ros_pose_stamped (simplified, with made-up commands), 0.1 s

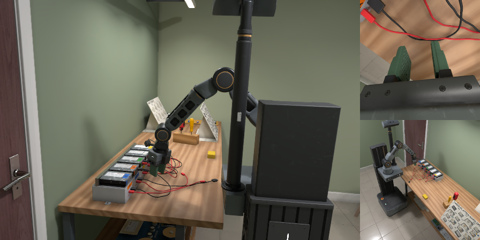R 98 487 122, 9 15 -98, 84 -54 0, 37. Base. Camera -1046 283 598, 98 9 -20, 10 -99 3
pose: {position: {x: 0.0984, y: 0.4872, z: 0.1217}, orientation: {x: -0.875, y: -0.476, z: -0.076, w: 0.041}}
gripper: {position: 0.0366}
base: {forward: 0.0000, left: 0.0000, turn_left: 0.000}

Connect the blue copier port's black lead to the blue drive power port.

pose: {position: {x: 0.1309, y: 0.4478, z: 0.1166}, orientation: {x: -0.937, y: -0.338, z: -0.080, w: 0.025}}
